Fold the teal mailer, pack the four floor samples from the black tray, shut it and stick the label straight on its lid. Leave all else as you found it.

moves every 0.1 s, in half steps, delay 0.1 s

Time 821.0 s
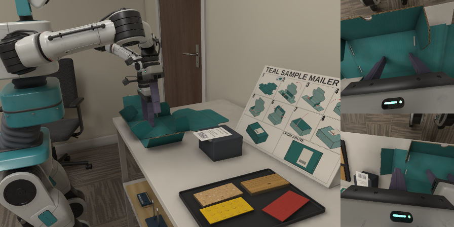C519 R484587505509597478466524591000e471506448 L470615549500600500465500594084e417523597

R502504501
hold
hold
R504504501
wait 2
R511504478509500504540
R520506456520500508540
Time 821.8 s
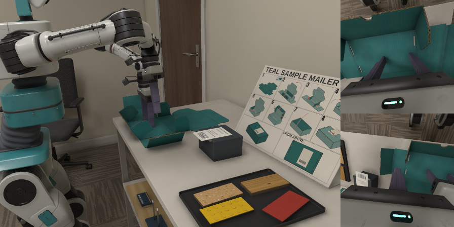C519 R484588505508597479465523591000e471506448 L470615549500600500465500594084e417523597

R527508438528500511540
R529512432530500512540
R528522436530500512540
R524532445525500512533e468524412
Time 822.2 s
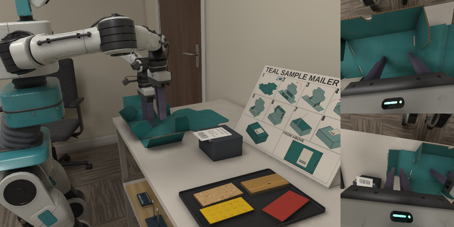C519 R489589491501600500465501594028e469510424 L470615549500600500465500594084e417523597

R515546467514500508500
R509556488506500502500
R504558500
R502548505
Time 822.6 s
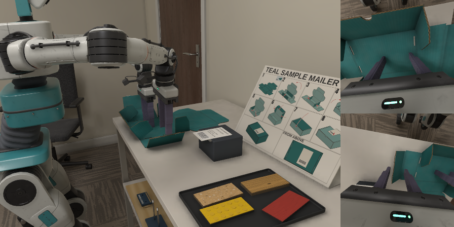C519 R491601485496599510465490593050e464517412 L470615549500600500465500594084e417524597

R492518525
R487492544
R484488550
R485498543498500499500
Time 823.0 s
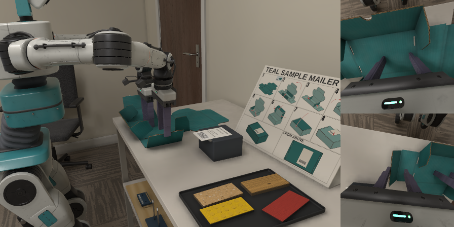C519 R489601492497600509465490593050e466517416 L470615549500600500465500594084e417524597

R490510537492500499500
R493516527488500497464e515492545
R504514495485500494500
R515510467483500493500
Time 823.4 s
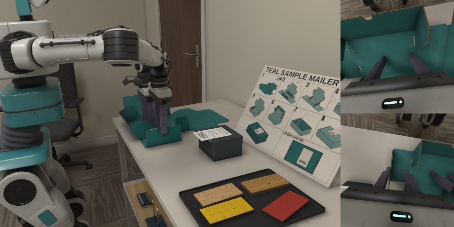C519 R487603497500600501465499594050e470516426 L470615549500600500465500594084e417523597

R514506471489500496500
hold
R504504500497500501500
R504504501497500501486
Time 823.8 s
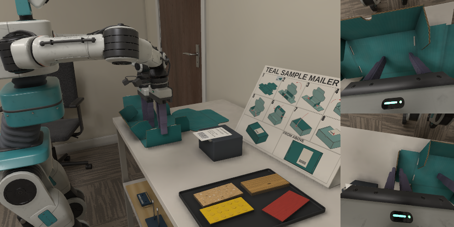C519 R488603493502600495465505593014e470516426 L470615549500600500465500594084e417523597

hold
R502502501
hold
hold
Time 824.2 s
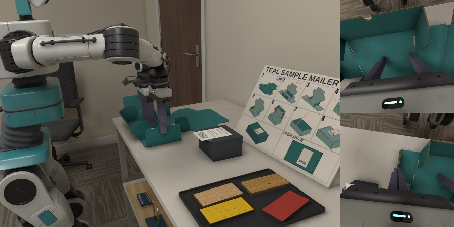C519 R488603493502600495465505593002e470516427 L470615549500600500465500594084e417523597

R501494503
R500484504496500499500
R499474508493500497500
R497466514493500497500
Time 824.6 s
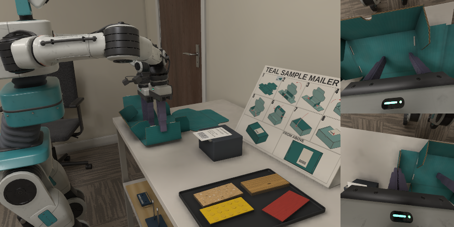C519 R488600494503600492465509593002e470514429 L470615549500600500465500594084e417523597

R493458523491500496500
R489456534489500496500
R483460549485500494500e505468575
R480466556483498493500
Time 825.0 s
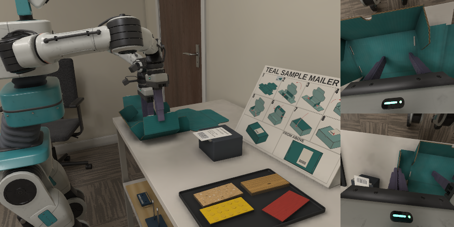C519 R486590500507598482466520592002e471508440 L470615549500600500465500594084e417523597

R486482542491498496500
hold
hold
hold
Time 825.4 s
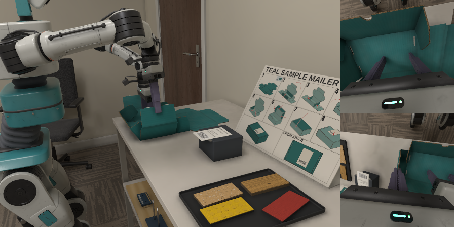C519 R484587505509597477466525591002e471506448 L470615549500600500465500594084e417523597

hold
R504502501500500500500
hold
hold
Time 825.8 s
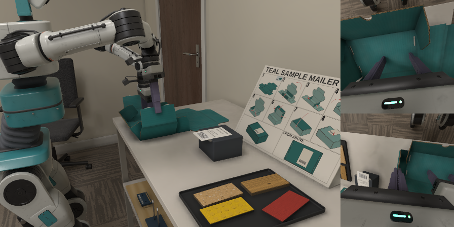C519 R484587505509597476466525590002e471506448 L470615549500600500465500594084e417524597

hold
R503502503500500500538
hold
hold
hold
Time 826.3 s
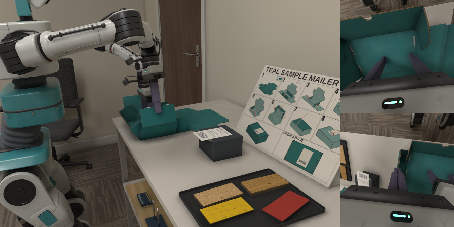C519 R484587505509597476466526590002e471506448 L470615549500600500465500594084e417523597

hold
hold
R503502499
R505488498502500501500
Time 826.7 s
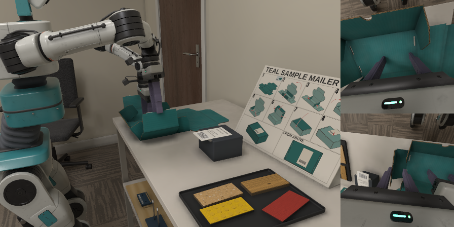C519 R484587505509597476466525591040e471506448 L470615549500600500465500594084e417523597

R508470497504502501540
R512470498504514501540
R514482501506528502540
R517494507506534502540
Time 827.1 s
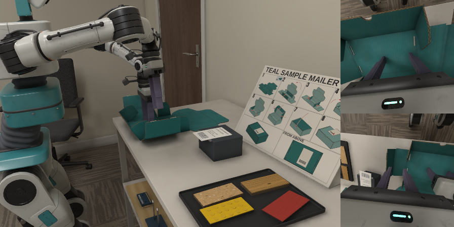C519 R485582505507597478473523593061e471504446 L470615549500600500465500594084e417524597

R516500509506536502540
R516504509506536502540
R516506509506536500540
R516506509506536500540e500500500
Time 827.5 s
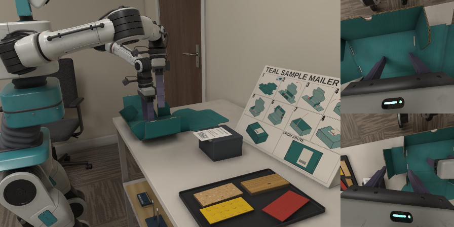C519 R488581506501598482495519598088e471505446 L470615549500600500465500594084e417523597

R518504509508534501500
R515504510508534501500
R515506510506536502500
R516504509506536502500
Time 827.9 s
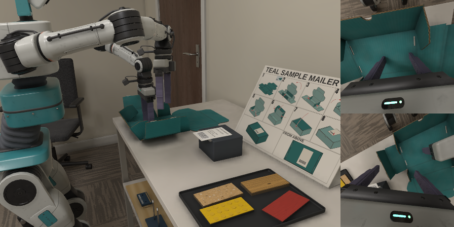C519 R491582508496599488525513596128e471506446 L470615549500600500465500594084e417524597

R516504509506536500500
R516506509506534500500
R515506510508534501500
R515504510508536501500e500502489
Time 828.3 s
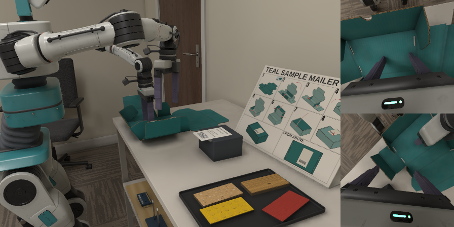C519 R494582510493600493547509588128e471507445 L470615549500600500465500594084e417524597

R516504509506536502500e500498496
R516504509506534502500e499498493 L500514500
R515506510506534500500 L500498500500500500540
R515506510508536501500 L501492492500500500540
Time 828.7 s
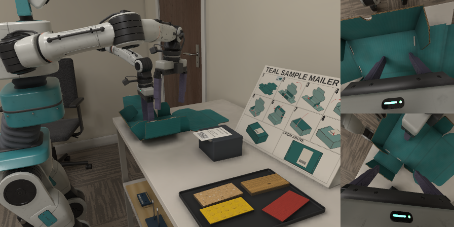C519 R497583512491600501571505570128e471508443 L470615549500600500465500594084e417523597

R514504508508536501500 L506492481500500500540
R513508510506536500500 L508496475500500500540
R513516511506534500500 L510500476500500500531
R510538517506528500500 L506500485
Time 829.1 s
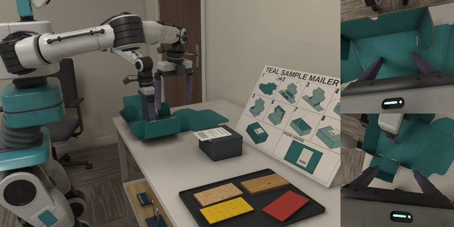C519 R500584513492599508586503550128e472509441 L471614546500600500465500594118e419523595

R510562519504520500500
R505572519502512501500e503532519 L500508500
R504572517e502528522 L502516501
R501568509 L500520500
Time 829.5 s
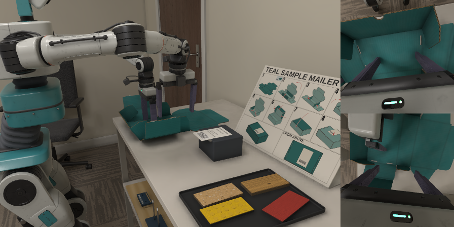C519 R502595517493599512593502536128e472515444 L471614544500600500465500594128e420524593

R501560503 L500522500
R503552499 L500530500
R502546501 L500538500
R502530501 L500540500
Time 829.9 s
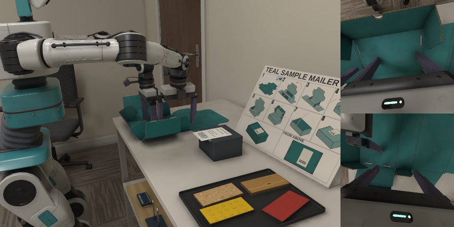C519 R501608518493599513593502536128e472521447 L472615544500600500465500594127e420525593

R504514501
hold
hold
hold
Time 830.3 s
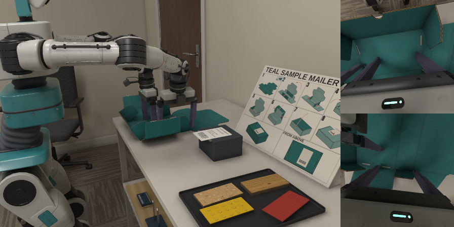C519 R501612519493599513593502536128e472523447 L472615544500600500465500594127e420525593

hold
hold
R506502500
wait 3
R500504500
R498504499
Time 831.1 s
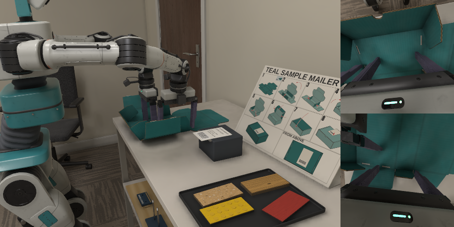C519 R502611518493599513593502536128e472523447 L472615544500600500465500594127e420525593

R496502499
R496498499499498502500
R496488499498498506500
R494478498496498509500
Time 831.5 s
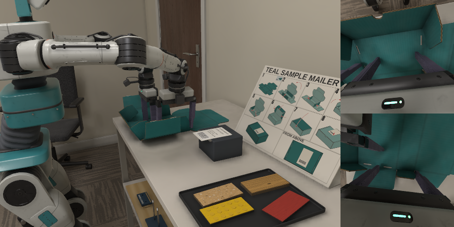C519 R500610518493599512593502536128e472522446 L472615544500600500465500594127e420525593

R491474496496498511500
R486472492496498511500
R482472491495498513500
R478472489493498517500
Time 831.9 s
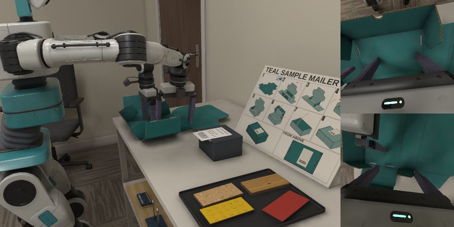C519 R499604517488599510593508537128e472520447 L472615544500600500465500594127e420525593

R474474490493498517500e500486506
R470478488495498513500e501484498
R467484485e501488487
R465490486497498507500e499492480
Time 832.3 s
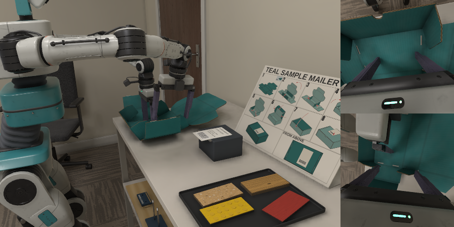C519 R494596515480598508591516537128e472516445 L472615544500600500465500594127e420525593

R461494484e498488478
R459498484e498492473
R462506483499500504500e498494473
R464512483500500500500e497494471
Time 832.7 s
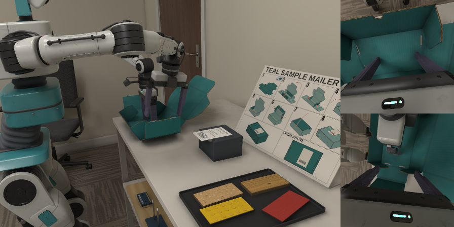C519 R487593513480598507591516538128e472514440 L472615544500600500465500594127e420525593

R465516484498500499500e497502475
R471520486498502499494e497504480
R480526492501502498500
R491528494501502496478
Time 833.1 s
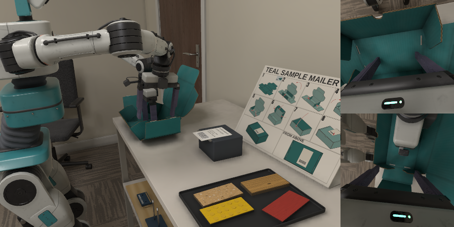C519 R481594510484598509592512537128e471512434 L472615544500600500465500594127e420525593

R503530499
R508528501498500506470
R512524503
R514524503499500504486
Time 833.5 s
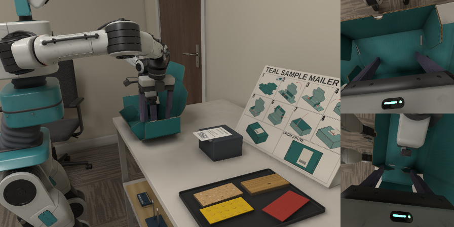C519 R480596511488599511593507537089e471513433 L472615544500600500465500594127e420525593

R514528503499500502500
R512526503498500499488
R509530499498500499500
R505526498500502500489
